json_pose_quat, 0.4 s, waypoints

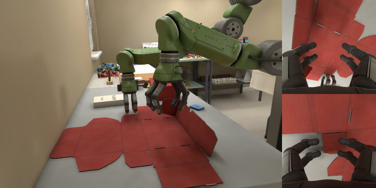R 624 -162 17, -1 23 -97, 0 97 23, 44, tips 18 -30 131, 18 30 130, -18 30 131, -18 -30 130. L 518 90 122, 6 1 -100, 93 38 6, 64, tips 18 40 141, 18 -40 141, -18 -40 141, -18 40 141. Base. Camera 666 675 346, -11 -96 -28, -99 12 -4
{"right": {"position": [0.624, -0.162, 0.017], "rotation": [0.003, 0.002, -0.993, -0.116], "gripper": 0.044, "thumb": [0.018, -0.030, 0.131], "index": [0.018, 0.030, 0.130], "middle": [-0.018, 0.030, 0.131], "ring": [-0.018, -0.030, 0.130]}, "left": {"position": [0.518, 0.090, 0.122], "rotation": [0.021, 0.559, 0.829, 0.022], "gripper": 0.064, "thumb": [0.018, 0.040, 0.141], "index": [0.018, -0.040, 0.141], "middle": [-0.018, -0.040, 0.141], "ring": [-0.018, 0.040, 0.141]}, "base": [0.000, 0.000, 0.000]}

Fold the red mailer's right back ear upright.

{"right": {"position": [0.624, -0.161, 0.017], "rotation": [0.002, 0.002, -0.993, -0.116], "thumb": [0.018, -0.030, 0.130]}, "left": {"position": [0.587, 0.096, 0.058], "rotation": [-0.001, 0.446, 0.895, 0.002], "index": [0.018, -0.040, 0.142], "ring": [-0.018, 0.039, 0.141]}}
